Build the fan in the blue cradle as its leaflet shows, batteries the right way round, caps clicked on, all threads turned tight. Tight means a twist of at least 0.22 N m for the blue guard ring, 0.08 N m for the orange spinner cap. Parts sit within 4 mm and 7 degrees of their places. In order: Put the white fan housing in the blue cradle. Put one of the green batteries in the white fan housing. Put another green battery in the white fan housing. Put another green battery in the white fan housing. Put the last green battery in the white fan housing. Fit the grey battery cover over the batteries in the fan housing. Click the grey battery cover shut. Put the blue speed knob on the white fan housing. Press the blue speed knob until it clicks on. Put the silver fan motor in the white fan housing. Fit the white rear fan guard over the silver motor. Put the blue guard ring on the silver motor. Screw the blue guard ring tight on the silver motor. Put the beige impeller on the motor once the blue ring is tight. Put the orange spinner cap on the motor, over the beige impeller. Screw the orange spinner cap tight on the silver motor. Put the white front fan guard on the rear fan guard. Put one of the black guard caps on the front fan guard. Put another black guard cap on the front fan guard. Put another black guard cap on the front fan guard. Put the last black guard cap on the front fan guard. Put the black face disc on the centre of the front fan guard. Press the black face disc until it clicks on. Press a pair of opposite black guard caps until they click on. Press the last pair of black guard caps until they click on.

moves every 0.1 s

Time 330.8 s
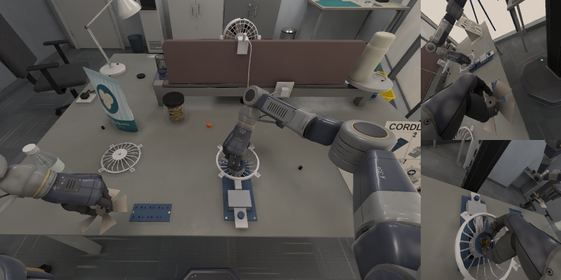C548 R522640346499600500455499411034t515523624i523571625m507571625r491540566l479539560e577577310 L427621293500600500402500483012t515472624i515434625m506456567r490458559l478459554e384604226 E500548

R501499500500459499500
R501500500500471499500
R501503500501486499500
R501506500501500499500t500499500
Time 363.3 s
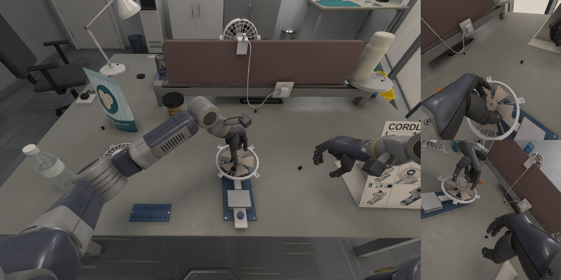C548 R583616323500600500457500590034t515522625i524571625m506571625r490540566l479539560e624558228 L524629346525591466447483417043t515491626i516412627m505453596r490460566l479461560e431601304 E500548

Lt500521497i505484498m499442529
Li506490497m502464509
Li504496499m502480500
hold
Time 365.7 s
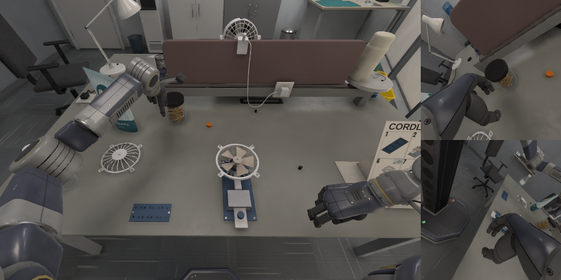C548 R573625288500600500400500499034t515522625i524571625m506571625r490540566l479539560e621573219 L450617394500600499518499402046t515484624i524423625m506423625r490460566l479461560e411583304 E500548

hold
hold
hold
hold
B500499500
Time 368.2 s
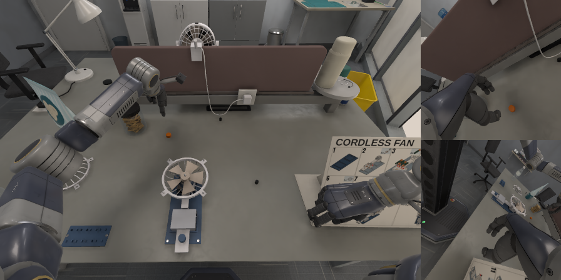C548 R573625288500600500400500499034t515522625i524571625m506571625r490540566l479539560e621573219 L450618395500600500518500402046t515484624i524423625m506423625r490460566l479461560e411583305 E500548

L498537499
L498546499
L498544499e502518493
L499538498
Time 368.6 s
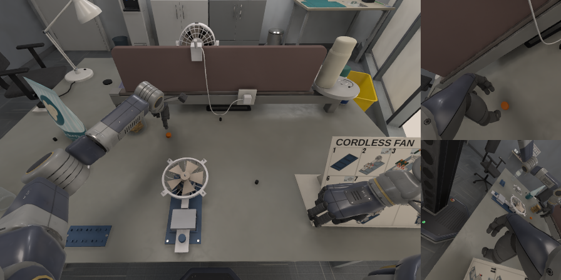C548 R573625288500600500400500499034t515522625i524571625m506571625r490540566l479539560e621573219 L449637394500600500518500402046t515484624i524423625m506423625r490460566l479461560e412592302 E500548

L498529498
L499520499
L499513499
L499506499
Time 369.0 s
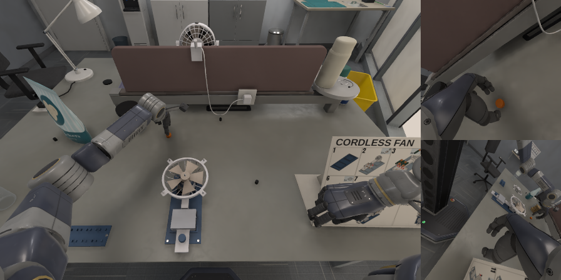C548 R573625288500600500400500499034t515522625i524571625m506571625r490540566l479539560e621573219 L449645394500600500518500402046t515484624i524423625m506423625r490460566l479461560e413596300 E500548

hold
hold
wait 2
L499509499
L498517500
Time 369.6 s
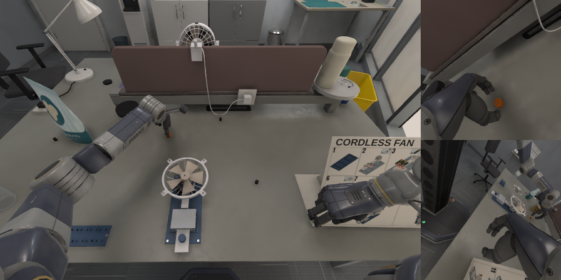C548 R573625288500600500400500499034t515522625i524571625m506571625r490540566l479539560e621573219 L449648394500600500518500402046t515484624i524423625m506423625r490460566l479461560e413597300 E500548

L499518499
L499514499
L499510499
L499506499
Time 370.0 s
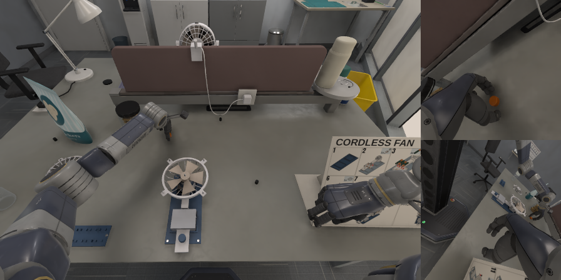C548 R573625288500600500400500499034t515522625i524571625m506571625r490540566l479539560e621573219 L449654394500600500518500402046t515484624i524423625m506423625r490460566l479461560e415599299 E500548

hold
hold
hold
Lt500491500i500508500m500508500
Lt500488500i500512500m500512500
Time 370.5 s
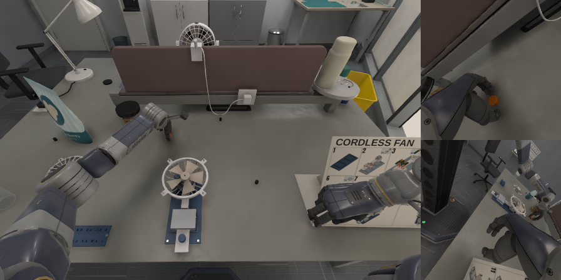C548 R573625288500600500400500499034t515522625i524571625m506571625r490540566l479539560e621573219 L449655394500600500518500402044t515482624i524424625m506424625r490460566l479461560e415600299 E500548

Lt500488500i500512500m500512500
Lt500495500i500505500m500504500
Lt500495499i500503499m500503499l500500499
Lt501487496i499506498m500506497r500500497l501500497
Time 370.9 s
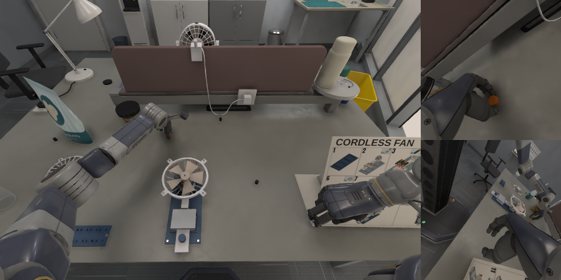C548 R573625288500600500400500499034t515522625i524571625m506571625r490540566l479539560e621573219 L449654394500600500518500402022t515472624i524435625m506434625r490460566l479461560e415600299 E500548

Lt502480493i499510497m499510496
Lt502481494m499510497r500500497
L500494498i498510497r500500497l501500497
L501485497t501483495i498510497e495493501
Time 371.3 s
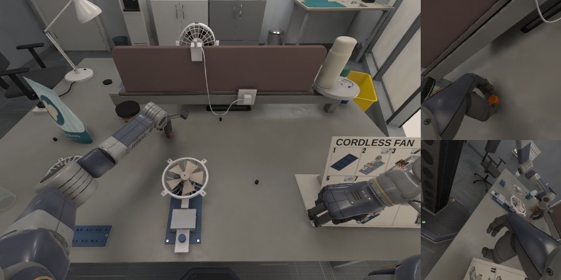C548 R573625288500600500400500499034t515522625i524571625m506571625r490540566l479539560e621573219 L449653394500600500518500402017t516468624i524436625m506436625r490460562l479461556e415599299 E500548

L504477488500497500500t501483494r500500497
L509474475500491500500r500499497l500500498
L514475464500486500500
L517475458500484500500r500499497l500500498
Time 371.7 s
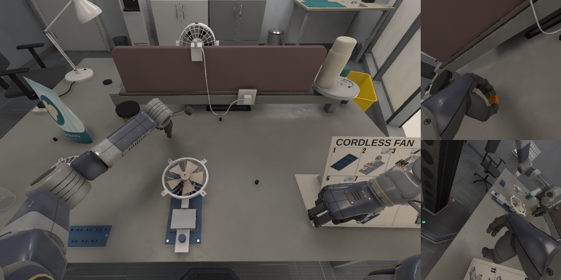C548 R573625288500600500400500499034t515522625i524571625m506571625r490540566l479539560e621573219 L454642383500600501533501405017t516468624i524436625m506436625r490459559l479461554e411599297 E500548

L517475456499483500500e500501499
L517475455499483500500e504499503
L517476455499483500500r500499499l500499499e509500505
L518477455499483500500e513501507
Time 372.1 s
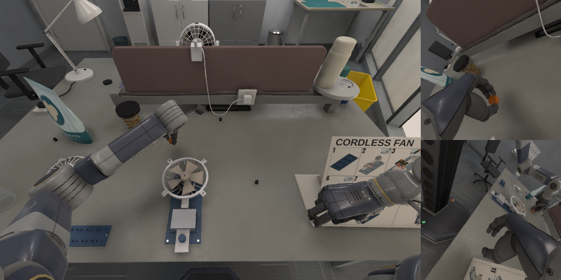C548 R573625288500600500400500499034t515522625i524571625m506571625r490540566l479539560e621573219 L461631364501600501555500417017t516468623i524436625m505436625r490459557l479460552e412600297 E500548

L517481457499484500500e516501508
L515490461499486501500t500483494r499499499l500499499e516502507
L516495465499488500500e506482514
L518498462499486500500e497444527
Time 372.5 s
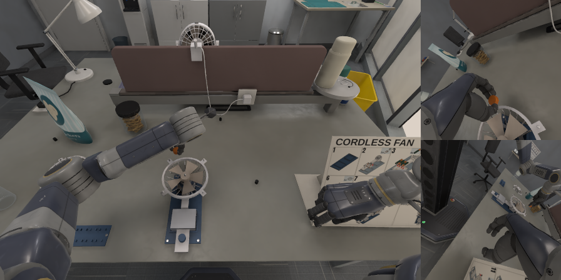C548 R573625289500600500400500499034t515522625i524571625m506571625r490540566l479539560e621573219 L469627347501600501571500430017t515468623i524436625m505436625r490458556l478459551e417598301 E500548

L517499455499483500500e503425531
L514500456499483500500e514436524
L512501463498486500500e521457516
L508504476498491500500e517475509
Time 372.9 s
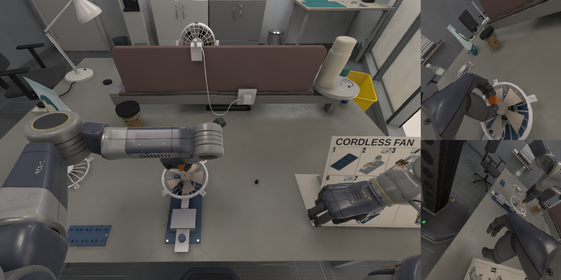C548 R573625289500600500400500499034t515522625i524571625m506571625r490540566l479539560e621573219 L475627331500600501585501447017t515468623i524436625m505436625r490458556l478459551e421572311 E500548

L503509489499496500500e510489504
L500509497e503498501
Le500501500
hold
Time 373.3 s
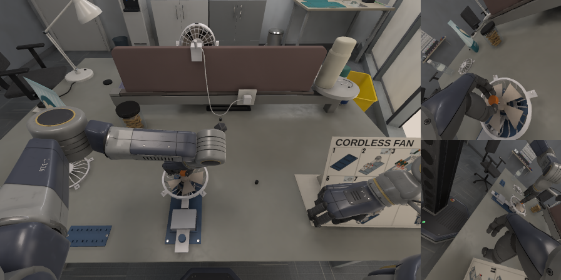C548 R573625289500600500400500499034t515522625i524571625m506571625r490540566l479539560e621573219 L475631329500600500586500449017t515468623i524436625m505436625r490458556l478459551e423570312 E500548

hold
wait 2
L502502499e504498501
L504505499e507493503
L503505499e506493502
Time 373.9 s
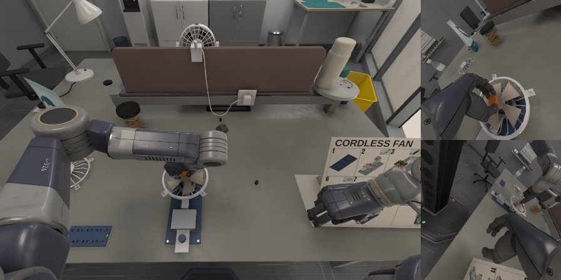C548 R573626289500600500400500499034t515522625i524571625m506571625r490540566l479539560e621574219 L476632329500600500586500449017t515468623i524436625m505436625r490458556l478459551e425569313 E500548

L501503500e504495501
L499503499e503493501
L499504499e502494501
L499502499e504493501
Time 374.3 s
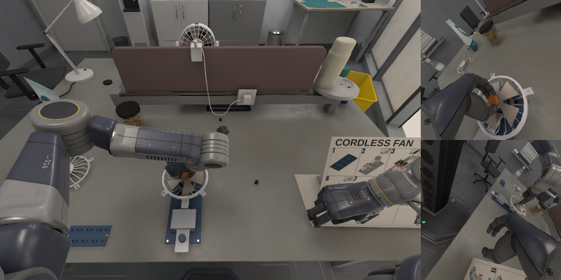C548 R573626289500600500400500499034t515522625i524571625m506571625r490540566l479539560e621573219 L477634329500600500586500449017t515468623i524436625m505436625r490458556l478459551e426566313 E500548

L499503499e503493501
L499503499e503495501
Le501499500
Lt502484495m500509496r500499500l500499500
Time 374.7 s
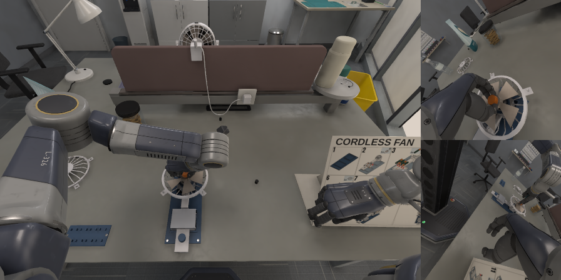C548 R573625289500600500400500499034t515522625i524571625m506571625r490540566l479539560e621573219 L477633330500600500586501449016t514468623i524437624m505437624r490458556l478459551e426563314 E500548

hold
hold
Le497511499
Le495520498
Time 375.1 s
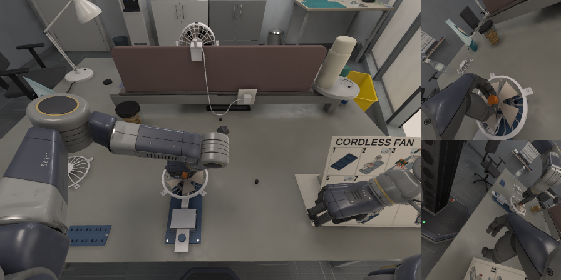C548 R573625289500600500400500499034t515522625i524571625m506571625r490540566l479539560e621573219 L477634330500600500586500449016t515468623i524437624m505438624r490457556l478458551e426564314 E500548

Le497518498
L499501499500509500500e496499499
L499501499500521500500e492478499
L499501498500533500500e482473495
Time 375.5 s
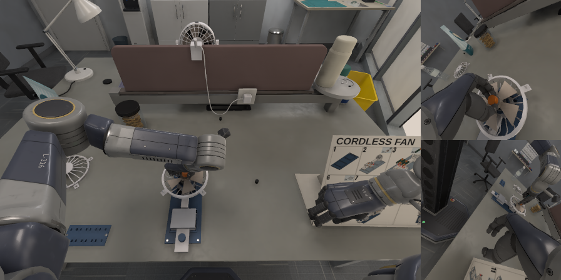C548 R573624289500600500400500499034t515522625i524571625m506571625r490540566l479539560e621573219 L477633330500600500581500441016t515468623i524437624m505438624r490457556l478458551e423563313 E500548

L498501498500544500500m501507498
L498501498500549500500
L498501498500549500500
L498501498500549499500e456481472
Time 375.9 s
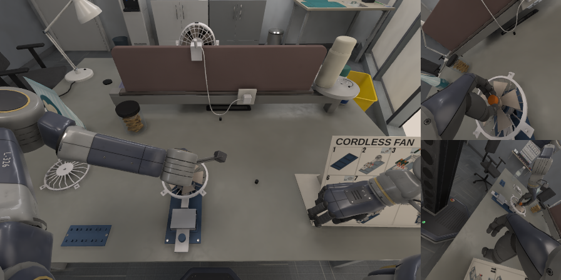C548 R573625289500600500400500499034t515522625i524571625m506571625r490540566l479539560e621573219 L477633329499600500528500404016t515468623i524437624m506437624r490457556l478458551e408555306 E500548

L498501499500550499500
L498501499500547500500e469475471
L498501498500543500500
L498501499500535499500e487483482
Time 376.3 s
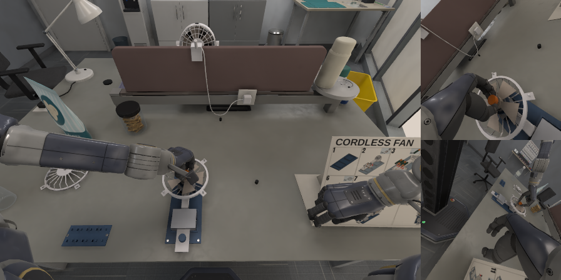C548 R573625289500600500400500499034t515522625i524571625m506571625r490540566l479539560e621573220 L476634329499600500452499413016t515468623i524437624m506437624r490457556l478458551e396544295 E500548

L499501500500519499500
hold
hold
hold
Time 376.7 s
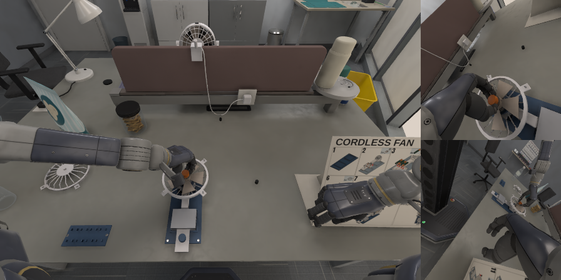C548 R573625289500600500400500499034t515522625i524571625m506571625r490540566l479539560e621573219 L476634329499600500437500422016t515468623i524437624m506437624r490457556l478458551e394542292 E500548

Le492515498
Le485529495
Le484536493
Le485536492
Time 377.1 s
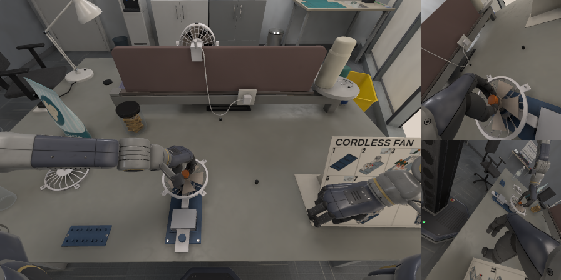C548 R573625289500600500400500499034t515522625i524571625m506571625r490540566l479539560e621573219 L476634329500600500437500422016t515468623i524437624m506437624r490457556l478458551e390551290 E500548

L499501499e488540491
Le490542490
Le492542489
Le496542489
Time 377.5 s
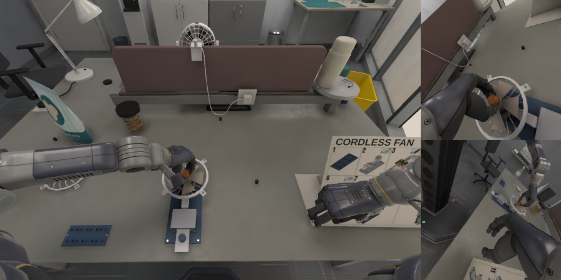C548 R573625289500600500400500499034t515522625i524571625m506571625r490540566l479539560e621573219 L476634329500600500437500422016t515468623i524437624m506437624r490457556l478458551e385568286 E500548

Le499541489
Le502542488
Le505543487
L499501500500505500500e505535487
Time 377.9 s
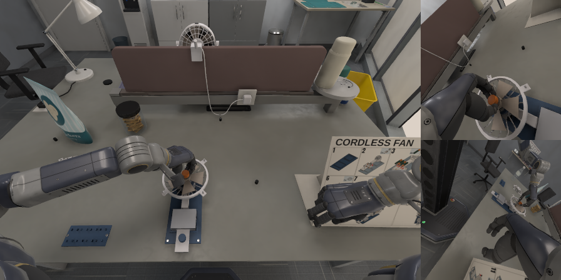C548 R573625289500600500400500499034t515522625i524571625m506571625r490540566l479539560e621573219 L476634329500600500437500422016t515468623i524437624m506437624r490457556l478458551e386586281 E500548

L498501500500516500500e500514491
L498501500499528500500
L499501501499536500500
L499501501500541500500
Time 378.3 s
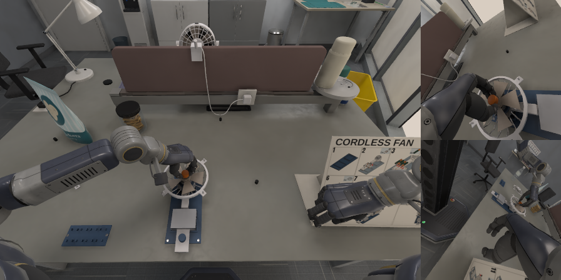C548 R573625289500600500400500499034t515522625i524571625m506571625r490540566l479539560e621573220 L476634329500600500417500444016t515468623i524437624m506437624r490457556l478458551e385586280 E500548

L499501500500545500500
L499501500500547499500
L501500500500548499500
L501499499500548500500
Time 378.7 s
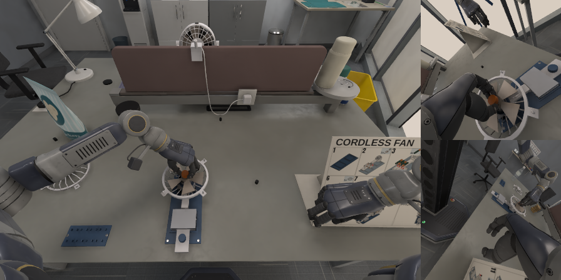C548 R573625289500600500400500499034t515522625i524571625m506571625r490540566l479539560e621573219 L476635329500600500402500517016t515468623i524437624m506437625r490457556l478458551e392587288 E500548

L500499499500549500500e531486535
L500499499500549500500
L500499499500548500500e538485532
L500499499500548500500
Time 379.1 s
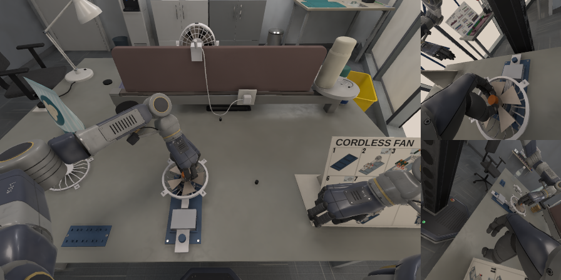C548 R573625288500600500400500499034t515522625i524571625m506571625r490540566l479539560e621573219 L476635329500600500439500579016t515468623i524437624m506437625r490457556l478458551e406582302 E500548

L500499499500549500500e541486525
L501499499500547500500e538480521
L500499499501537500500e529475516
L499500499501526500500e521475511
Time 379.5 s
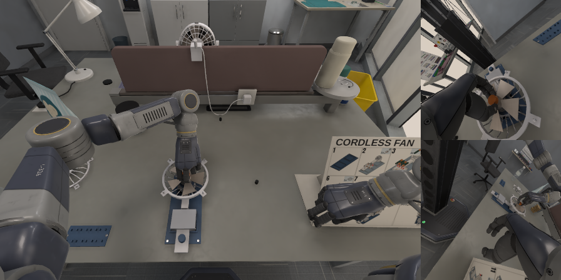C548 R573625288500600500400500499034t515522625i524571625m506571625r490540566l479539560e621573219 L476634329500600499495501600016t515468623i524437624m506437625r490457556l478458551e421573311 E500548

L499500499500514500500
hold
Lt502484495i498509497m499508496
hold
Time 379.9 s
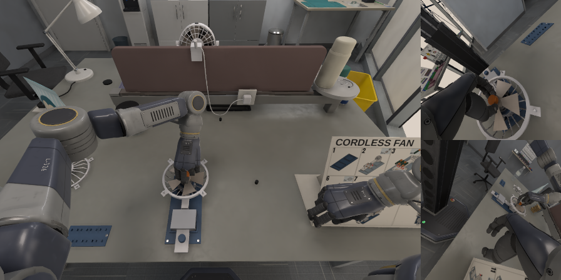C548 R573625288500600500400500499034t515522625i524571625m506571625r490540566l479539560e621573219 L476634329500600499513501599016t515468623i524437624m506437625r490457556l478458551e424570313 E500548

Lt502489496i499506498m500506497
L499499499t500497499i500502500m501501500
Lt500501500i500499500m501499500
Lt499502500i500498500m500497500
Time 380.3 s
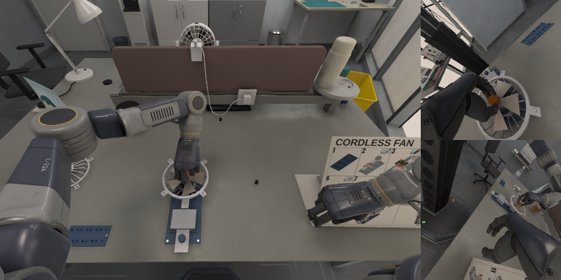C548 R573625288500600500400500499034t515522625i524571625m506571625r490540566l479539560e621573219 L476634329500600499513501599018t515470624i524436625m506437625r490457556l478458551e424570313 E500548

Lt500503500i500497500m500496500
Lt500503500i500496500m500496500
Lt500502500
Li500499500
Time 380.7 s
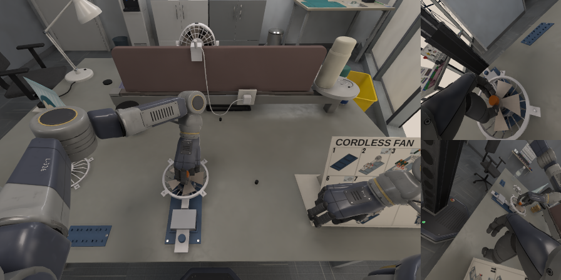C548 R573625288500600500400500499034t515522625i524571625m506571625r490540566l479539560e621573219 L476634329500600499512501599025t515473624i524433625m506433625r490457556l478458551e424570313 E500548

L499500499501497500500
L499499499501487500500i500501500
L498499499500475500500e481503493
L498500499500462500500
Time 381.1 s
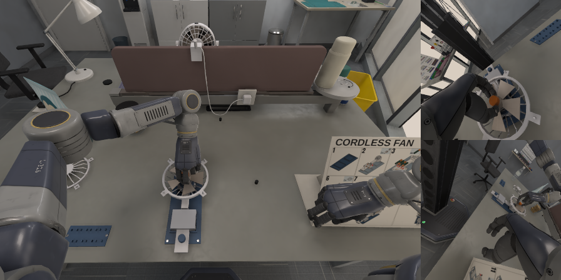C548 R573625288500600500400500499034t515522625i524571625m506571625r490540566l479539560e621573219 L476634329500600500493500600026t515474624i524433625m506432625r490457556l478458551e419571311 E500548

L498500499500452500500e461506482
L499499499500448499500
L499499499500448499500e456506472
L499499499500449499500t500501500i500499500m500499500r500500503l500500502
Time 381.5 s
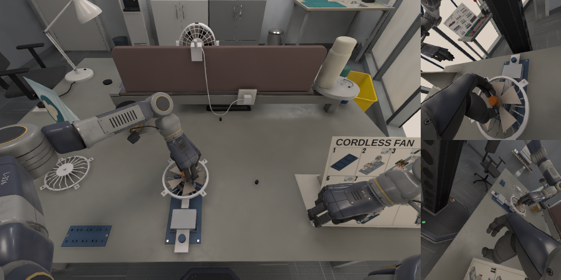C548 R573625288500600500400500499034t515522625i524571625m506571625r490540566l479539560e621573219 L476634329500600500434500575026t515473624i524433625m506432625r490457556l478458551e402573301 E500548

L499499499500448500500t500502500i500498500r500501504l501502505e461497468
L499500498500448500500t500502501m500499501r500502507l501503505
L499500498500451499500i500498501l501502505e472482473
L500499499501459499500r500500503l500500503e484472484
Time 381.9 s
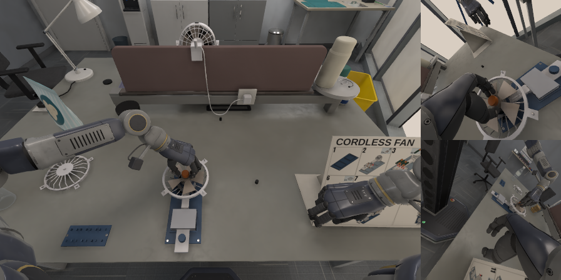C548 R573625289500600500400500499034t515522625i524571625m506571625r490540566l479539560e621573219 L476634329499600500400499507030t515475624i524431625m506431625r490459562l478461556e388569289 E500548

L500499499501467500500t500501500r500500502l500500502e494464494
L500500499500470500500r500500502l500500502
L499500499500473500500e508457504
L500499498500476499500l501500501
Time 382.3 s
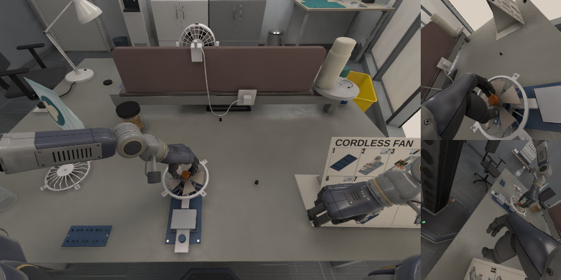C548 R573626289500600500400500499034t515522625i524571625m506571625r490540566l479539560e621573219 L476635329499600500412499453031t515476624i524430626m506431626r490459565l478461559e388553288 E500548

L501499498500477499500r500501501
L500499498500478500500
L499500499500477500500
L500500499500469500500e500533506
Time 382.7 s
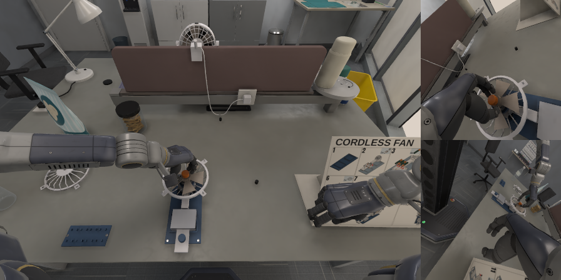C548 R573625289500600500400500499034t515522625i524571625m506571625r490540566l479539560e621573219 L476634329500600500432500427031t515476624i524430626m506431626r490460566l479461560e388552289 E500548

L500500500500459500500
L500499501501452500500e523537524
L500499500501449500500
L501499499500448501500e546527535
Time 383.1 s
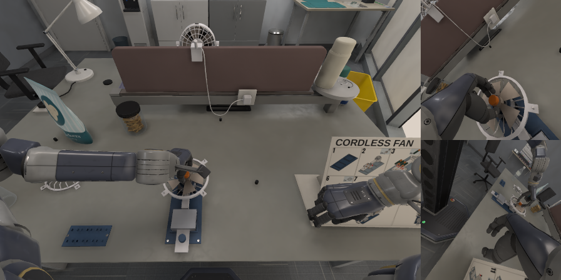C548 R573625289500600500400500499034t515522625i524571625m506571625r490540566l479539560e621573219 L476634329501600500493500400031t515476624i524430626m506431626r490460566l479461560e396568298 E500548

L500500499500448501500
L500500499500455501500e545520523
L499501498499465501500e535504517
L499500498499478501500e524493512
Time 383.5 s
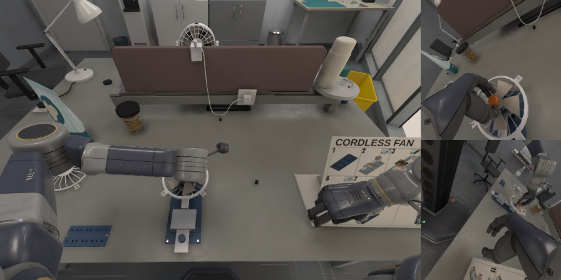C548 R573625289500600500400500499034t515522625i524571625m506571625r490540566l479539560e621573219 L476634329501600500556500417031t515476624i524430626m506431626r490460566l479461560e414575308 E500548

hold
hold
hold
L499500499500500500500t500495500i500506500m500506500
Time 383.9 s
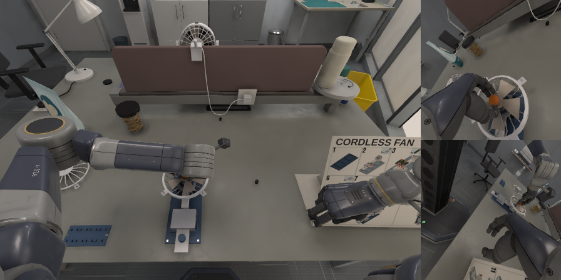C548 R573625289500600500400500499034t515522625i524571625m506571625r490540566l479539560e621573219 L476634329500600500562500422031t515476624i524430626m506431626r490460566l479461560e417573310 E500548

hold
Lt500495500i500507500m500506500
Lt500495500m500504500
Lt500499500m500501500
Lt501493498i499504498m500504498r500500499l500500499
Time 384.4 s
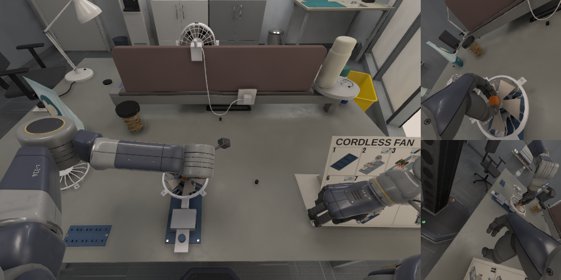C548 R573625289500600500400500499034t515522625i524571625m506571625r490540566l479539560e621573219 L476634329500600500563500422020t515472625i524436626m507437626r490460566l479461560e417573310 E500548

Lt501487496i498507497m499506497r500500497l500500497
Lt502483494i498509497m499508496
Lr500500497
Lt501484495m500508497r500500497l501499498e500509498
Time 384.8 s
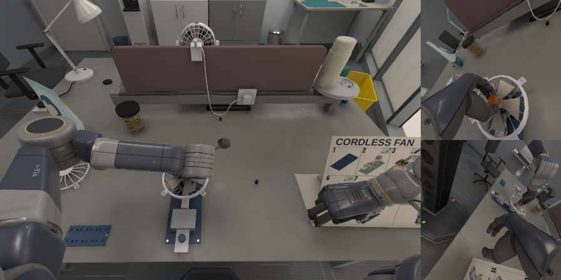C548 R573625289500600500400500499034t515522625i524571625m506571625r490540566l479539560e621573219 L476634329500600500562500422017t515469624i524437625m506438625r490460563l479461557e417573310 E500548

Lt501485496i499510497l501499498e499517496
Lr500500497l501499498e498522494
L499500499500509500500r500499497l500500498e491516492
L499500499500522500500
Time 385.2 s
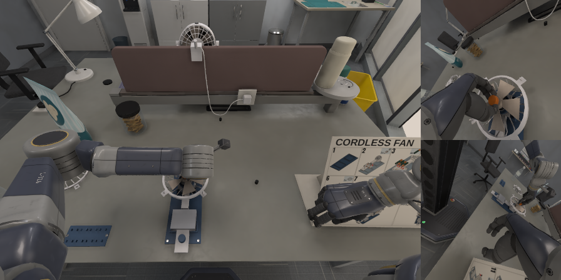C548 R573625288500600500400500499034t515522625i524571625m506571625r490540566l479539560e621573219 L476634329500600500561500421017t515470624i524438625m506438625r490460560l479460555e415581307 E500548

L499499499500535500500r500499497l500500498
L499499499500546500500e456477479
L498499499500551499500
L498499498500552499500r500499499l500499499e452473465
